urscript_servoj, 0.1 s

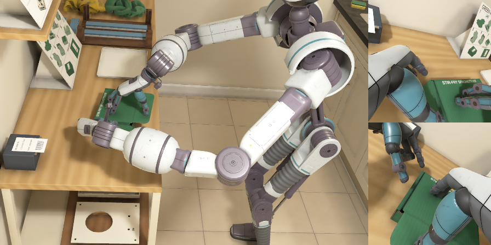R joints 82 22 -69 104 31 -95 73, 719 55 103, -4 0 -100, 99 -9 -4, 117, tips 22 -8 152, 30 127 154, 6 130 154. L joints 71 38 -48 71 103 -58 21, 834 134 92, -33 -79 -52, -94 24 23, 68, tips 22 2 153, 21 -118 154, 9 -54 93. Torso joints 496. Base. Camera 722 1582 1246, -12 -78 -61, -99 7 11
servoj([1.4328, 0.3885, -1.2097, 1.8158, 0.5481, -1.6664, 1.2794]) # right
rq_move(5) # right
set_thumb([0.022, -0.008, 0.152]) # right
set_index([0.030, 0.127, 0.154]) # right
set_middle([0.006, 0.130, 0.154]) # right
servoj([1.2465, 0.6553, -0.8383, 1.2450, 1.7977, -1.0068, 0.3704]) # left
rq_move(109) # left
set_thumb([0.022, 0.002, 0.153]) # left
set_index([0.021, -0.118, 0.154]) # left
set_middle([0.009, -0.054, 0.093]) # left
set_torso([0.496])
set_base([0.000, 0.000, 0.0000])

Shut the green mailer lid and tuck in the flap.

servoj([1.4323, 0.3890, -1.2100, 1.8153, 0.5473, -1.6643, 1.2786]) # right
rq_move(6) # right
set_thumb([0.022, -0.007, 0.152]) # right
set_index([0.030, 0.130, 0.153]) # right
set_middle([0.005, 0.130, 0.155]) # right
servoj([1.2471, 0.6546, -0.8385, 1.2439, 1.7975, -1.0070, 0.3703]) # left
set_middle([0.009, -0.055, 0.092]) # left
set_base([0.000, 0.000, 0.0003])
